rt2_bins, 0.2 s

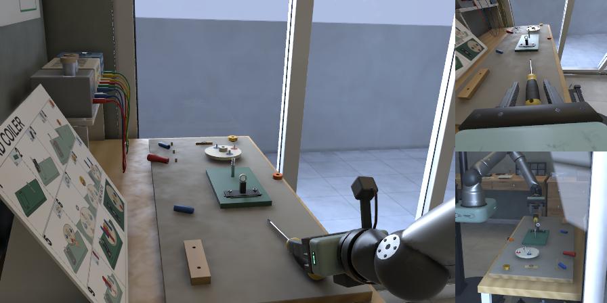R 433 -16 68, 11 -91 -41, -99 -12 0, 52. Base. Camera 702 558 429, -20 -92 -32, -98 20 3

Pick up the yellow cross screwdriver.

0 128 128 122 128 128 128 135 128 128 128
